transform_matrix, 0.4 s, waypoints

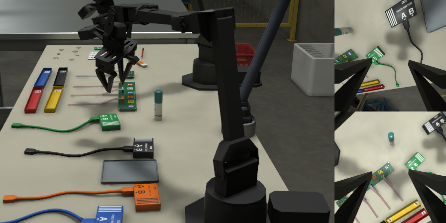R 358 -147 225, -29 8 -96, 47 88 -7, 66. L 350 93 179, 12 -21 -97, 44 89 -14, 66. Camera 191 1397 618, 1 -93 -37, -100 -2 1
right matrix: -0.836 0.469 -0.286 0.358 0.467 0.881 0.077 -0.147 0.288 -0.070 -0.955 0.225; gripper: 0.066
left matrix: -0.892 0.435 0.120 0.350 0.406 0.890 -0.209 0.093 -0.198 -0.138 -0.970 0.179; gripper: 0.066

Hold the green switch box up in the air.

right matrix: -0.543 0.701 -0.461 0.373 0.704 0.680 0.205 -0.163 0.457 -0.214 -0.863 0.212
left matrix: -0.658 0.731 0.180 0.375 0.632 0.666 -0.397 0.048 -0.410 -0.147 -0.900 0.145
